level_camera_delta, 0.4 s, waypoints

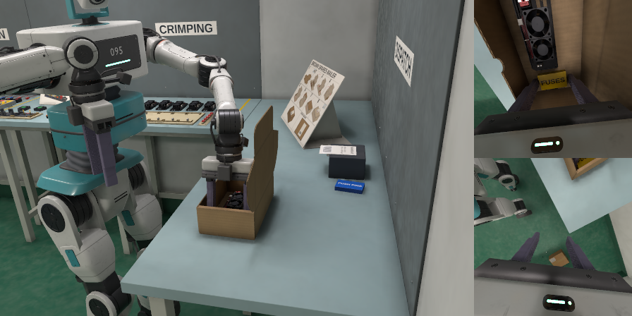R -307 352 797, 0 100 0, 61 0 -79, 70. L -46 545 895, -4 99 -16, 96 0 -28, 79. Base. Camera 564, -2 38 92, 100 5 0

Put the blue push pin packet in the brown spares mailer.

R500500500 L501468506500500500505 B500500500
